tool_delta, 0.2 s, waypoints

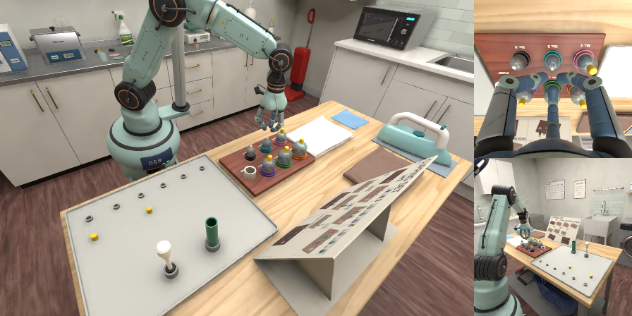R 141 459 723, 0 100 0, 99 0 13, 16, tips 0 -18 144, 13 7 143, -13 8 143. Base. Camera 588, 2 65 76, 100 -4 0

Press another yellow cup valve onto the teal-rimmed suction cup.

R473454498501500500490t500502499i499499500m501499500 B500500500
